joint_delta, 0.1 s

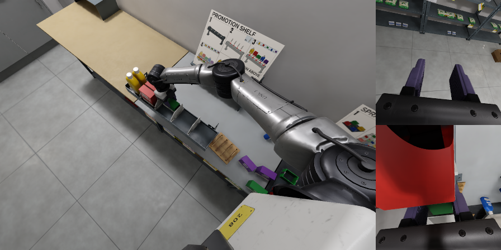R joints 65 23 -92 51 -95 83 -161, 581 -232 1082, -30 -5 -95, 18 -98 0, 40. L joints 52 118 -105 118 9 -68 -34, 130 758 1282, 6 88 -46, 99 1 13, 44. Torso joints 675. Base. Head -40 69. Camera 203 -36 1799, 28 -23 -93, -65 -76 0

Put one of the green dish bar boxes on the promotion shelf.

R499500500498500500499526 B500500500 E500500
